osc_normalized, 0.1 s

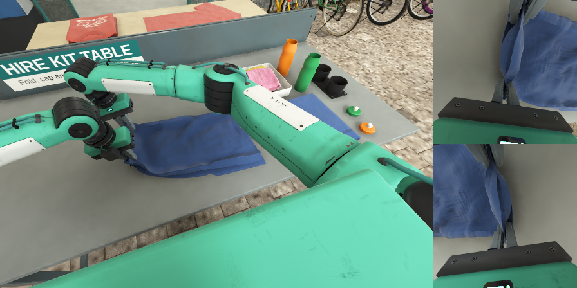R 616 137 52, -8 -17 -98, 3 98 -17, 7. L 489 143 52, 7 -17 -98, -4 -99 17, 8. Base. Camera 124 -21 541, 55 -18 -82, -32 -95 0

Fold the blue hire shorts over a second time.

[0.001, -0.034, 0.055, 0.027, -0.006, 0.004, 0.89, 0.002, -0.037, 0.060, 0.023, -0.009, 0.004, 0.90, 0.000, 0.000, 0.000]
